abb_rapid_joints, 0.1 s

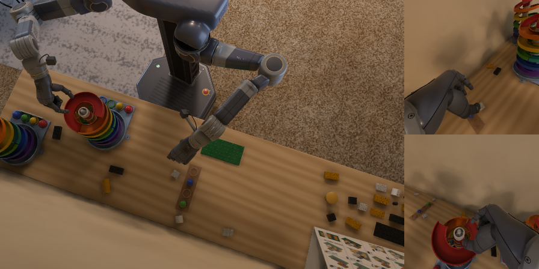R joints 46 81 -56 102 85 -80 45, 487 -96 1102, -14 45 -88, 96 27 -1, 27, tips 15 18 124, 15 76 126, 6 43 74, -10 40 66, -21 39 59. L joints 96 92 -88 107 110 -51 -4, 432 328 1000, 1 -27 -96, -97 24 -8, 23, tips 15 -21 124, 15 -73 125, 6 -43 74, -10 -40 66, -22 -39 59. Torso joints 547. Base. Camera 561 521 2250, -18 -11 -98, -50 87 0
T_ROB_R: MoveAbsJ [46.3,81.2,-56.5,101.9,84.5,-80.1,45.2], vmax, fine, tool0;
T_ROB_R: g_MoveTo 26.8;
T_ROB_R: Set_thumb [15.0,17.9,124.4];
T_ROB_R: Set_index [15.2,76.0,125.6];
T_ROB_R: Set_middle [6.3,43.5,74.0];
T_ROB_R: Set_ring [-10.1,40.0,65.8];
T_ROB_R: Set_little [-21.4,38.8,59.5];
T_ROB_L: MoveAbsJ [95.9,92.1,-87.6,107.1,110.3,-50.7,-4.1], vmax, fine, tool0;
T_ROB_L: g_MoveTo 22.6;
T_ROB_L: Set_thumb [14.9,-20.8,124.3];
T_ROB_L: Set_index [15.3,-73.4,125.0];
T_ROB_L: Set_middle [6.1,-43.3,74.0];
T_ROB_L: Set_ring [-10.2,-40.5,66.0];
T_ROB_L: Set_little [-21.6,-39.3,59.3];
Set_torso [547.5];
Set_base [0.0,0.0,0.0];

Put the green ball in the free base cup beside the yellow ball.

T_ROB_R: MoveAbsJ [46.1,81.4,-56.5,101.9,84.4,-80.1,45.4], vmax, fine, tool0;
T_ROB_R: g_MoveTo 27.1;
T_ROB_R: Set_thumb [15.1,18.3,124.4];
T_ROB_R: Set_index [15.1,75.3,125.5];
T_ROB_R: Set_middle [6.3,43.5,73.7];
T_ROB_R: Set_ring [-10.2,39.9,65.8];
T_ROB_R: Set_little [-20.6,38.9,58.8];
T_ROB_L: MoveAbsJ [96.0,91.9,-87.6,106.9,110.5,-50.8,-4.4], vmax, fine, tool0;
T_ROB_L: Set_thumb [14.8,-20.8,124.3];
T_ROB_L: Set_index [15.3,-73.2,125.0];
T_ROB_L: Set_middle [6.1,-43.3,74.1];
T_ROB_L: Set_ring [-10.2,-40.7,65.6];
T_ROB_L: Set_little [-21.2,-39.1,59.4];
Set_base [-6.1,31.8,0.0];
